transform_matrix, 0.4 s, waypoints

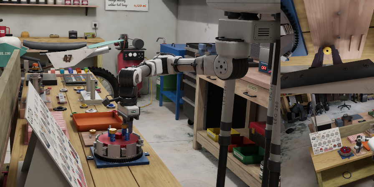R 624 -109 26, 0 0 -100, -5 -100 0, 23. Base. Camera 1221 1221 511, -43 -88 -22, -90 43 2
matrix: 0.999 -0.045 0.002 0.624 -0.045 -0.999 0.005 -0.109 0.002 -0.005 -1.000 0.026; gripper: 0.023
base: 0.000 0.000 0.000

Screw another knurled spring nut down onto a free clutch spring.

matrix: 0.995 0.102 0.001 0.630 0.102 -0.995 0.004 -0.104 0.002 -0.004 -1.000 0.081; gripper: 0.000
